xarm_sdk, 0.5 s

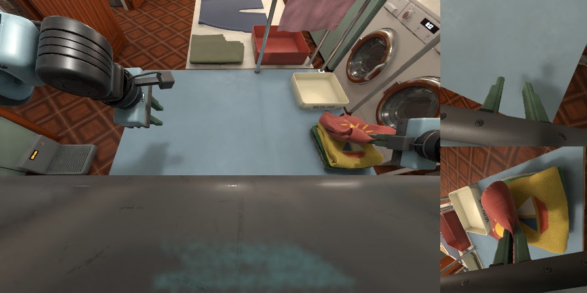R 380 -452 942, 58 -3 -82, -82 0 -58, 5. L 423 170 1000, 34 -7 -94, -94 0 -34, 31. Base. Head 0 63. Camera 165 0 1317, 45 0 -89, 0 -100 0
right.set_servo_cartesian([379.7, -451.6, 942.1, -144.7, -1.4, -91.1])
right.set_gripper_position(36)
left.set_servo_cartesian([422.8, 169.6, 999.7, -160.0, -3.9, -91.7])
left.set_gripper_position(242)
base.move(0.0, 0.0, 0.0)
head.move(0.0, 63.1)

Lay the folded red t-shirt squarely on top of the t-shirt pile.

right.set_servo_cartesian([355.3, -452.8, 900.4, -140.7, -1.2, -91.1])
right.set_gripper_position(0)
left.set_servo_cartesian([422.8, 169.6, 999.9, -159.9, -3.9, -91.7])
base.move(0.2, 0.0, 0.0)
